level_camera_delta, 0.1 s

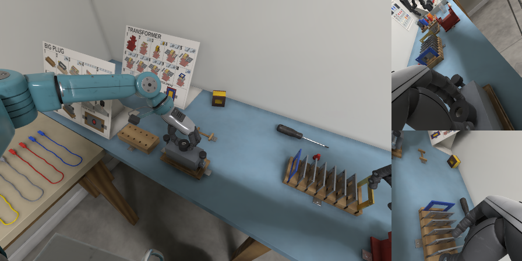R 413 384 157, 0 100 1, -26 -1 97, 18, tips 15 24 124, 15 70 125, 7 43 74. L -41 472 366, -1 100 0, -95 -1 30, 30, tips 16 -25 124, 24 -71 125, 6 -70 125. Base. Head 15 48. Camera 577, 0 74 67, 100 0 0

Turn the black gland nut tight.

R500500500500500500501t500501500i500499500m500500500 L501500500500550500486t500487497i499506499m500508498 B500500500
